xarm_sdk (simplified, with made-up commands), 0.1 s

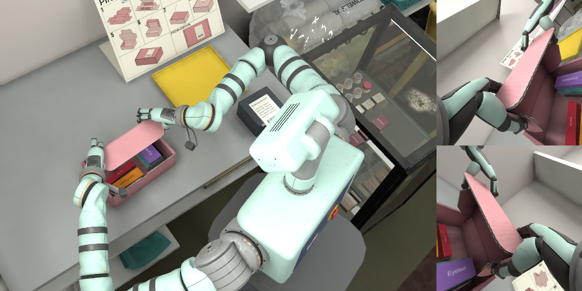R 485 -23 1018, 42 10 -90, 83 35 43, 53, tips 15 8 105, 18 73 105, 3 73 105. L 525 152 1018, 34 -28 -90, -61 66 -44, 53, tips 15 -7 105, 18 -72 106, 4 -73 105. Base. Camera -76 549 2340, 24 -42 -87, -80 -60 7
right.set_servo_cartesian([485.2, -22.8, 1017.8, 154.4, 3.4, 111.0])
right.set_gripper_position(554)
right.move_thumb(14.9, 8.0, 104.9)
right.move_index(17.6, 73.3, 105.3)
right.move_middle(3.3, 72.9, 105.0)
left.set_servo_cartesian([525.3, 151.8, 1018.3, -154.1, 3.3, -136.0])
left.set_gripper_position(554)
left.move_thumb(15.2, -7.3, 104.7)
left.move_index(17.6, -72.1, 105.9)
left.move_middle(3.7, -72.6, 105.1)
base.move(0.0, 0.0, 0.0)

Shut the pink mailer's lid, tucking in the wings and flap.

right.set_servo_cartesian([471.3, -21.0, 1004.3, 146.7, 6.2, 111.8])
right.set_gripper_position(549)
right.move_thumb(16.5, 7.8, 104.9)
right.move_index(17.6, 72.6, 105.3)
right.move_middle(2.9, 72.9, 105.1)
left.set_servo_cartesian([513.3, 157.2, 1003.6, -146.5, 6.2, -136.8])
left.set_gripper_position(546)
left.move_thumb(16.2, -8.3, 104.7)
left.move_index(17.6, -72.3, 105.9)
left.move_middle(3.6, -72.6, 105.8)
